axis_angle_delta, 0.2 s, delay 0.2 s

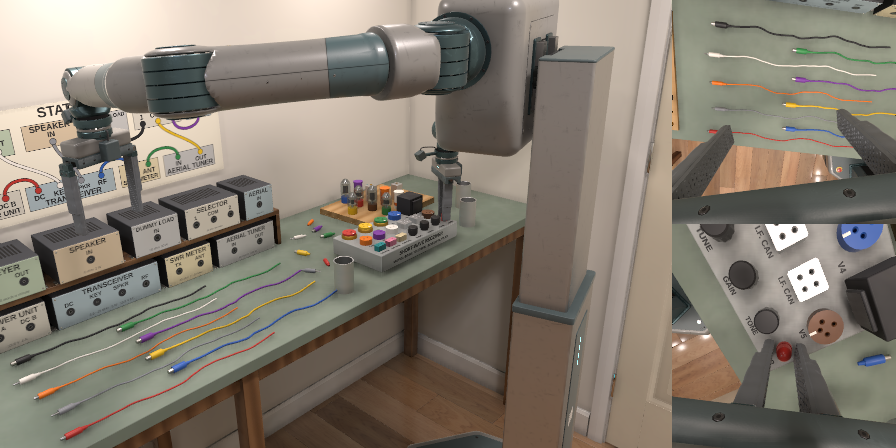R 294 -402 893, 0 0 -100, 65 -76 0, 26. L 653 501 1143, 0 0 -100, 0 -100 0, 128. Base. Camera -340 1255 1577, 49 -79 -37, -86 -51 -3

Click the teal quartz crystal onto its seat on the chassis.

right position: 0.6 -0.4 2.9; rotation: 0.06 0.17 -0.98 0.5
left position: 0.0 0.0 0.0; rotation: 0.03 -1.00 0.00 0.1
